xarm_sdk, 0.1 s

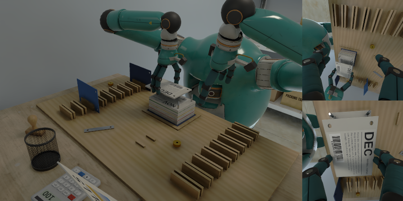R 329 -58 126, 1 1 -100, 100 0 1, 99, tips 0 -58 146, 12 58 147, -12 58 147. L 385 174 214, -20 -22 -96, 97 7 -22, 115, tips 0 67 145, 12 -65 147, -12 -65 147. Base. Camera 962 488 512, -62 -62 -48, -71 70 2
right.set_servo_cartesian([329.4, -58.3, 126.5, 179.2, -0.4, 90.2])
right.set_gripper_position(669)
right.move_thumb(0.0, -58.2, 146.1)
right.move_index(11.5, 58.0, 147.4)
right.move_middle(-11.5, 58.2, 147.3)
left.set_servo_cartesian([385.0, 174.4, 214.2, -167.2, 11.4, 96.7])
left.set_gripper_position(778)
left.move_thumb(0.0, 67.0, 145.2)
left.move_index(11.5, -65.5, 146.7)
left.move_middle(-11.5, -65.4, 146.7)
base.move(0.0, 0.0, 0.0)

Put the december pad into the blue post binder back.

right.set_servo_cartesian([329.1, -52.6, 126.0, 179.1, -0.4, 90.2])
right.set_gripper_position(569)
right.move_thumb(0.0, -37.5, 146.4)
right.move_index(11.5, 42.1, 148.4)
right.move_middle(-11.5, 41.9, 148.3)
left.set_gripper_position(782)
left.move_thumb(0.0, 66.6, 145.8)
left.move_index(11.5, -65.5, 146.4)
left.move_middle(-11.5, -66.4, 146.4)
